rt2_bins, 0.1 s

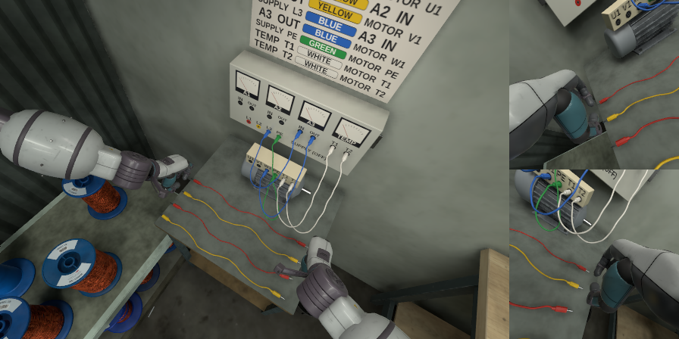R 599 -233 76, 0 0 -100, 100 -1 0, 7, tips 24 39 134, 26 78 136, 9 54 93. L 612 279 72, 0 0 -100, -100 2 0, 7, tips 24 -39 133, 26 -78 135, 8 -55 93. Base. Camera 336 -116 879, 49 20 -85, 49 -87 8

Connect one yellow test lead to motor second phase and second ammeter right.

0 128 128 128 128 128 128 239 128 128 128 128 128 128 128 128 128 128 128 128 128 128 128 239 128 128 128 128 128 128 128 128 128 128 128 128
